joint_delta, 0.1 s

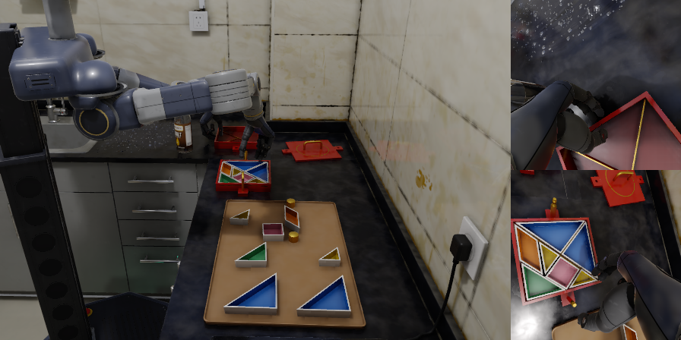R joints 25 101 -103 83 93 -67 38, 515 -80 131, -35 -13 -93, 87 31 -38, 63, tips 16 8 125, 24 86 125, 7 86 126, -10 40 66, -21 39 60. L joints -9 73 81 50 -84 -91 114, 561 382 24, 35 -16 -92, 83 -40 38, 18, tips 15 -30 124, 24 -63 126, 6 -63 125, -10 -40 66, -21 -39 60. Torso joints 549. Base. Camera 26 -1188 684, 37 81 -45, 91 -41 0

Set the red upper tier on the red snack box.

R500500500500500500500501t500500500i500500500r500500499l500500500 L500497501498502503502499t500500500i500500500m500500500r500500500l500500500 B500500500
